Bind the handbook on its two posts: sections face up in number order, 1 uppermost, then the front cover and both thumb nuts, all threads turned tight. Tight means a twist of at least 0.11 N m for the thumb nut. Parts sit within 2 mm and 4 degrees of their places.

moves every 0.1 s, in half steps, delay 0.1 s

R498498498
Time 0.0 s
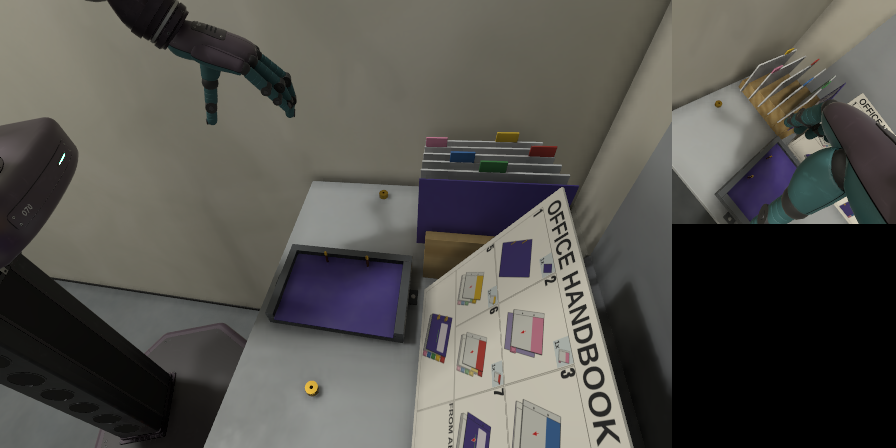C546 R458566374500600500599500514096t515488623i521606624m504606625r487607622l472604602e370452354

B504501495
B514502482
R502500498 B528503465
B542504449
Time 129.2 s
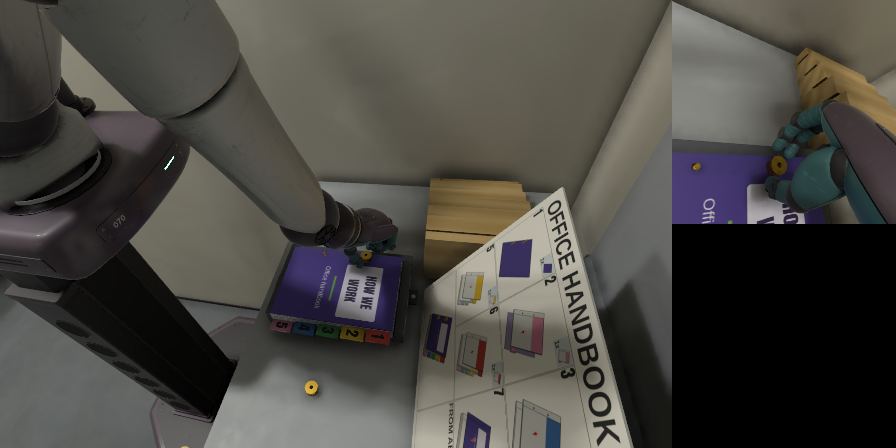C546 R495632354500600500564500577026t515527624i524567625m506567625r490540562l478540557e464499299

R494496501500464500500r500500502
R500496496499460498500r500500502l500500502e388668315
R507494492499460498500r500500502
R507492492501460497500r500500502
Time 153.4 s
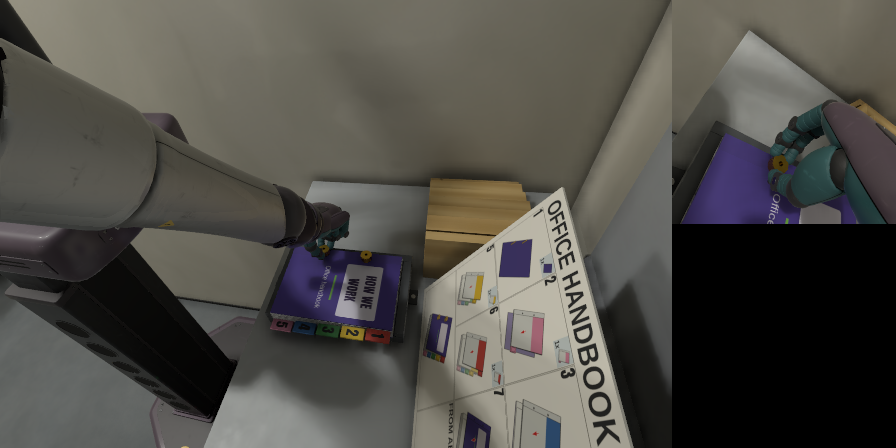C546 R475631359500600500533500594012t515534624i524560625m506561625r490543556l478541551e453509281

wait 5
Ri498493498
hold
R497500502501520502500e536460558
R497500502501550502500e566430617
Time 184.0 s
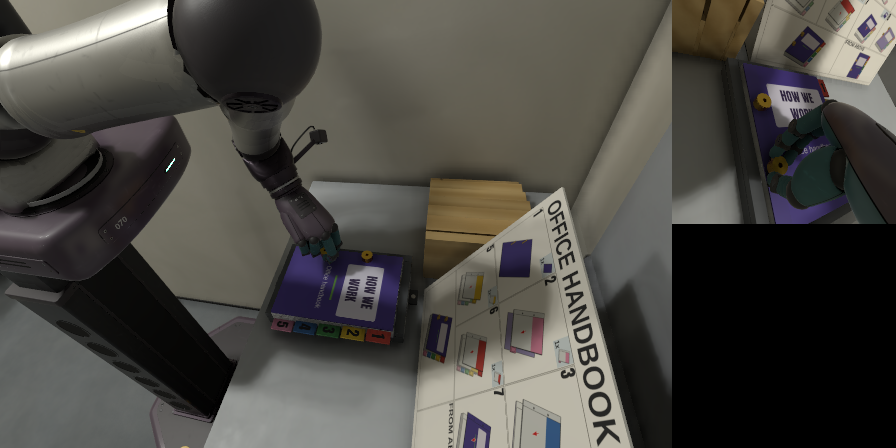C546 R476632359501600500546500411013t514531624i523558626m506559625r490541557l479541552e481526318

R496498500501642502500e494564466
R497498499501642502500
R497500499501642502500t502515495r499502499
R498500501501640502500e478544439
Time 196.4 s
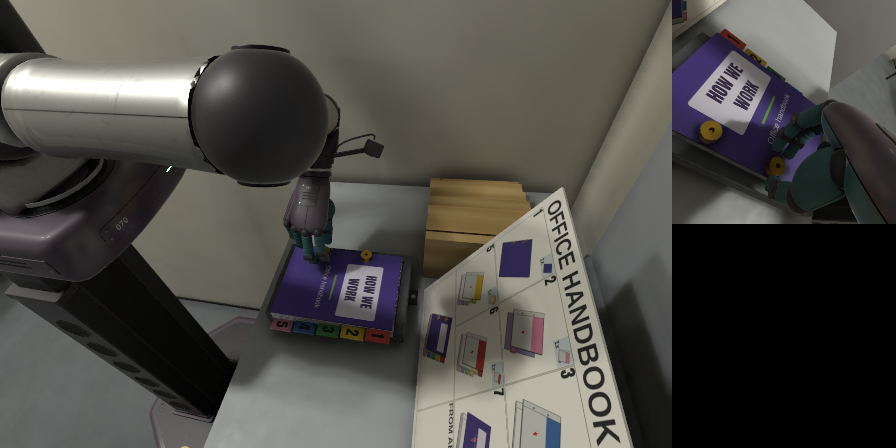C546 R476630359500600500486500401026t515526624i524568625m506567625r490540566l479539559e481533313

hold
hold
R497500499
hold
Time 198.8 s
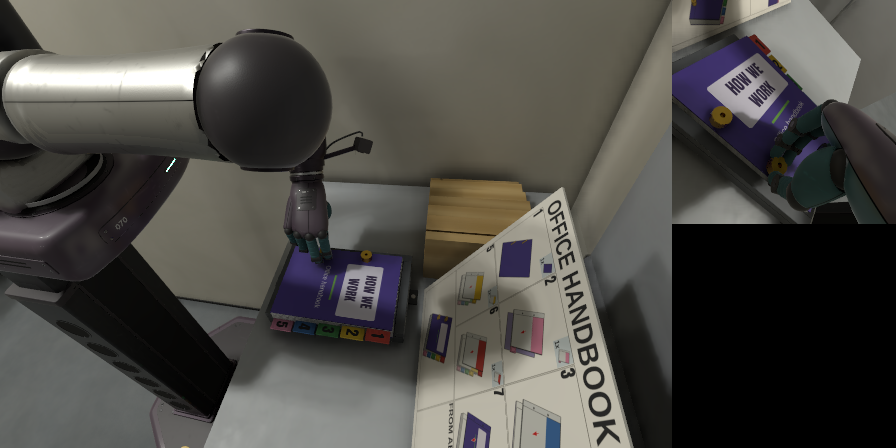C546 R476632359500600500491500400011t514532623i524558625m507558625r490540562l479539555e481534314

R499498498500574500500r500500497l500500498
R499498498500582500500
R497498499500580500500t506525490i496489496m499484492r500501497l500501498e486530464
R497498499500574500500t507525491i496490496
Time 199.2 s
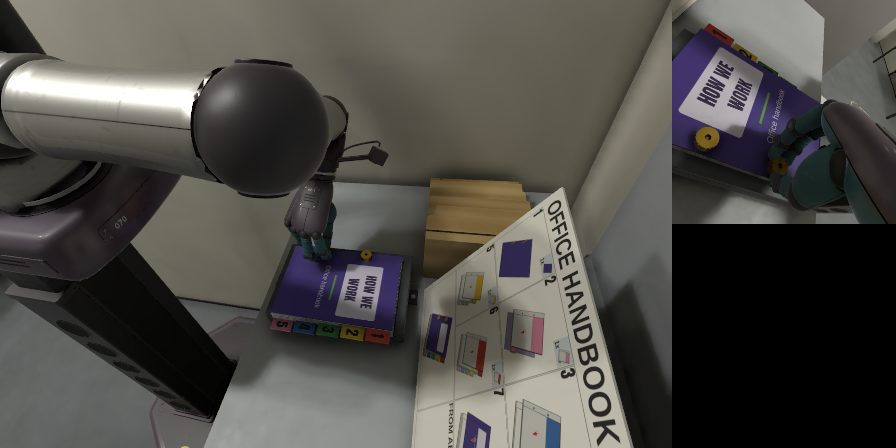C546 R476632359500600499456499410010t511532623i525555624m507558626r490540559l479539553e480537311

R498498501502564499500t509525490l500501498
R500500500502554499500t511528489i497488495m497482490r499501499l500501499
R498500501502542499500t512528488m497481489
R498498501500534500500t513528488r500501499l500501499
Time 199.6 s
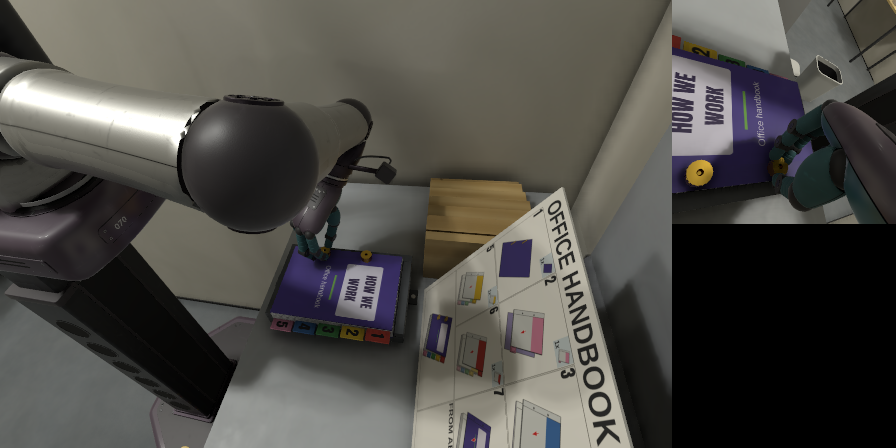C546 R476632358500600500428499431010t509533623i523555625m506558626r490541557l478541551e478540305

R498498501500524500500m500482490r500501499
R499498498500518500500t513527489i497486494m503487493
hold
R502498496501506497500i496482493m498486493r500501500
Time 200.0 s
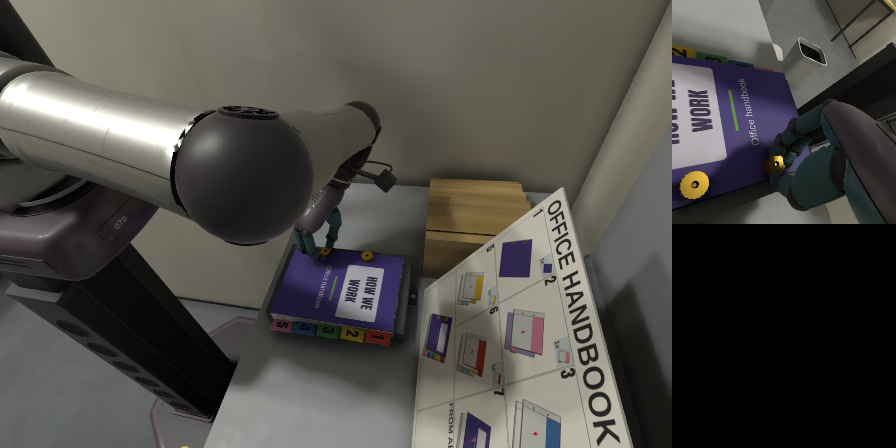C546 R475632359499600500419499441009t513533623i525559626m507555625r490542556l478542551e477542303

hold
hold
Ri495481492m500491495
Rt510524489
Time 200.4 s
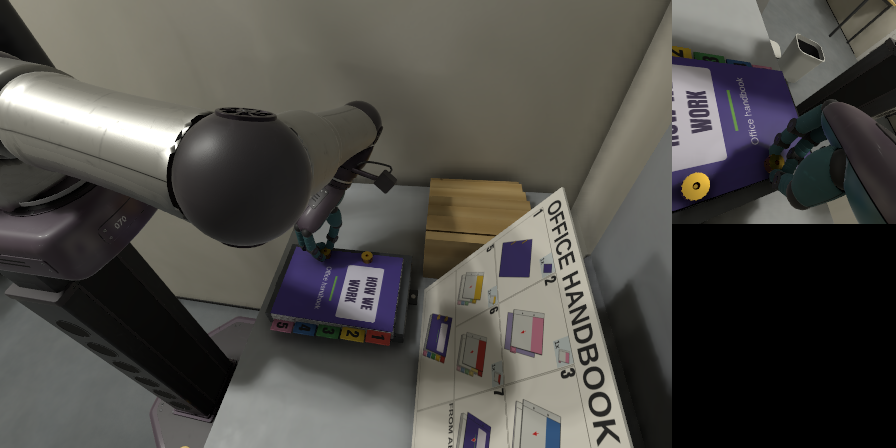C546 R476632359500600500418500443003t513535623i524560626m505544619r490543556l478542551e476541303

Rt505513496i498489496
Rt500499500i501499500m500501501
Rt500498500i502501500m500503501
Rt500496500i501503500m500506501
Rt501492500i500508499m499517503r500499502l500499501
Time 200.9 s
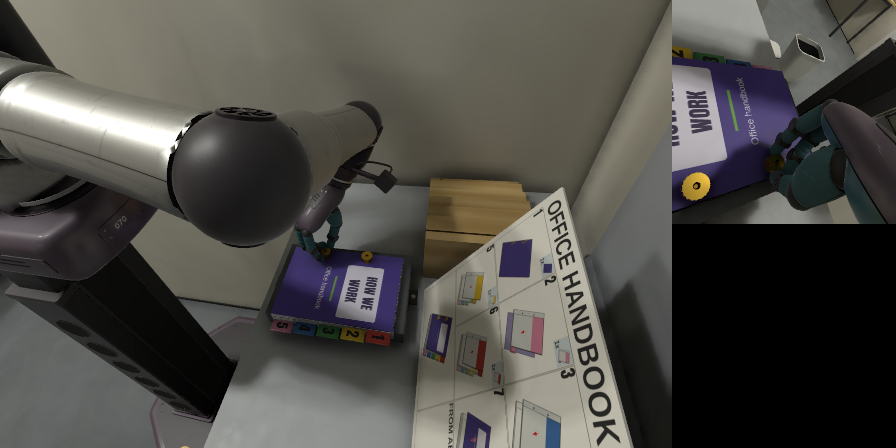C546 R476632359500600500418500443006t513533623i524562627m505544619r490543556l478542551e476541303

Rt502492501i500508499m500522505r500500504l501498505
Rt502497501i499505499m501525506r500499504l500499504
Ri499500500m502522506r500497504l501498504
R496496498500496500500i499498500m502504502r500498504l500499504
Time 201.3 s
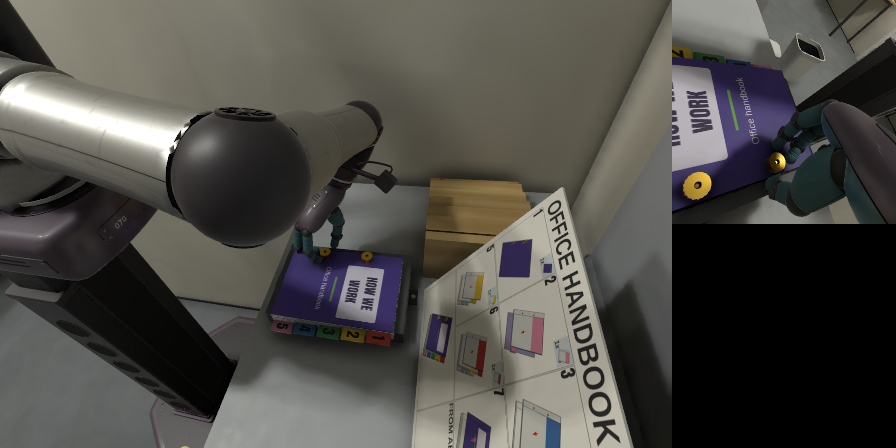C546 R476632359500600500418500443028t514525624i524570626m505566624r490542560l478540554e476541302

R497490499500488500500i500498500m501496500r500499505l500499504
R497488499500468500500m500493499
R497490499500442500500e514484529
R497494499500420500500e518482538
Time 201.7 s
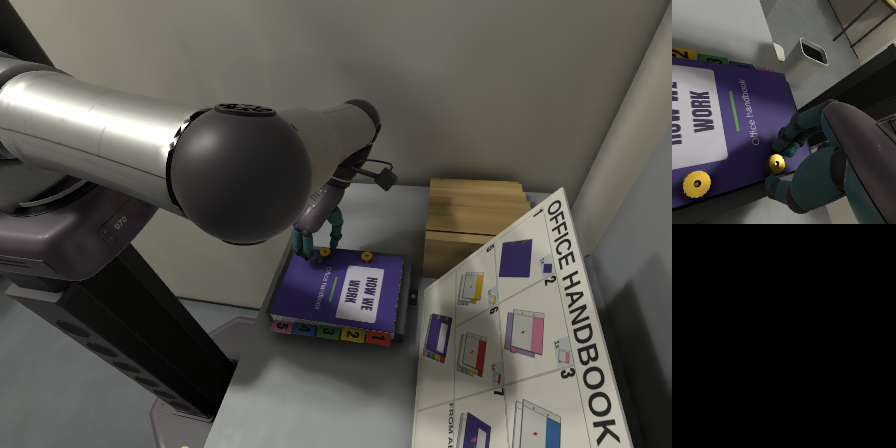C546 R476631359500600500422500438027t515527624i524568626m507569625r490540565l478539559e477540303

R497498499500406500500
R498498501500402500500
R497498499499400498500
R497498499499418498500e510472529
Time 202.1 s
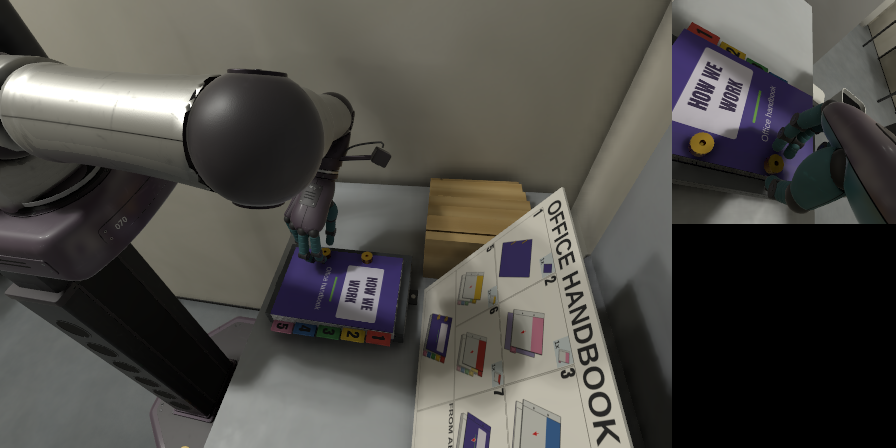C546 R476630359500600500459500409026t515527624i524568626m506567625r490540566l478539559e479537309

R497498499500448500500
R497498499500476500500
hold
hold
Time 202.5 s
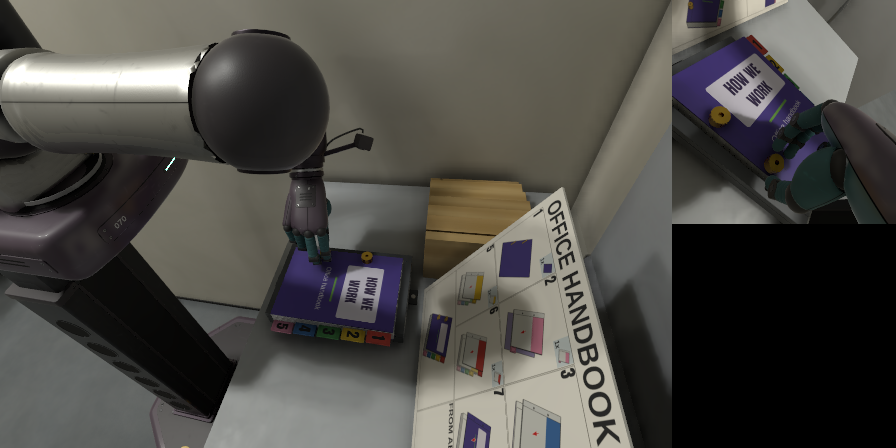C546 R476630359500600500494500400026t515527624i524568626m506567625r490540566l478539559e481533313

hold
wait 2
R501506497
R502510496t500504500i500494500m500496500
R502510496
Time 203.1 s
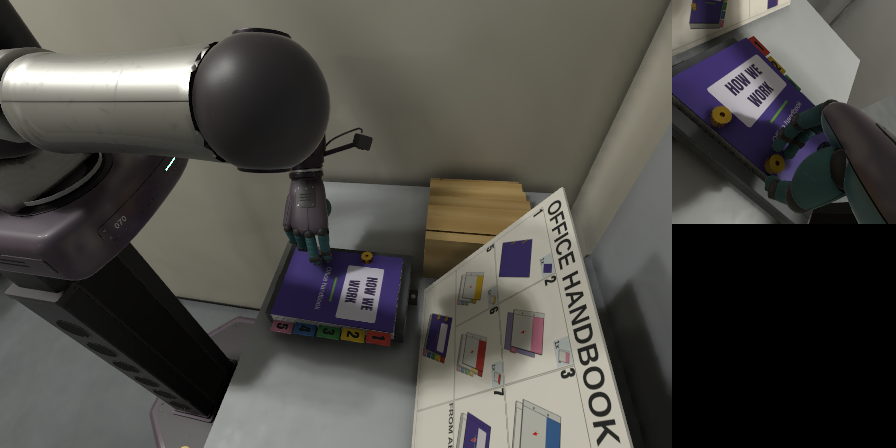C546 R476631359500600500495500400026t515527624i524568626m506567625r490540566l478539559e481533313

Rt500504500i500494499m500496500
Rt500504500i500494499m500496500
Ri500495500m500496500
Rt500504500i500498500m500501500
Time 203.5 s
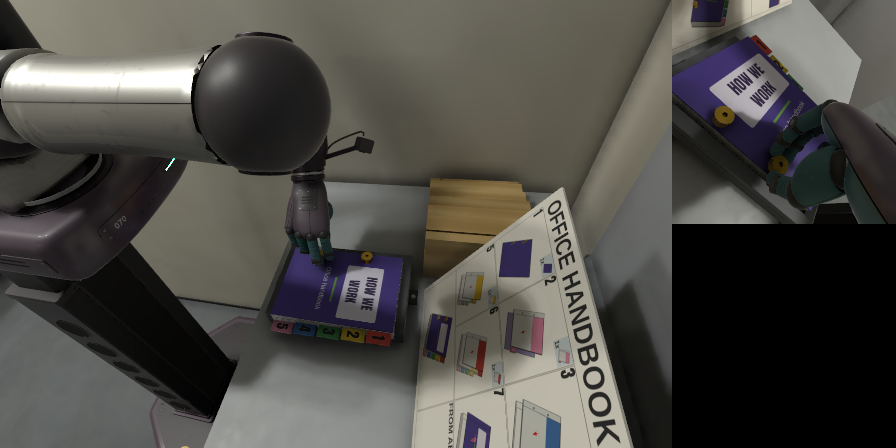C546 R477632358500600500495500400015t515532624i524560625m506562625r490540566l478539559e481534313

Rt500506498i499499499m500498499
Rt502517494i498493497m499492497r500500498l501501498
Rt503527489i497487495m499486494r500500497l501501497
Rt503528488i498486495m499486494r500500497
R498498497500504500500t504528488i498486495m500486494r500500497l501500498
